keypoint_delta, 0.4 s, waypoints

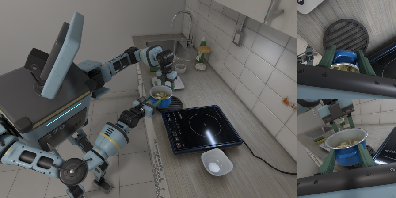R 29 621 729, 59 11 80, 81 0 -59, 53. L 117 633 846, 14 99 -4, 79 -14 -59, 52. Camera 753, 0 64 76, 100 0 0

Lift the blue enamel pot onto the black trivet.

R499499499507500495492499507 L501498500491502505506499496
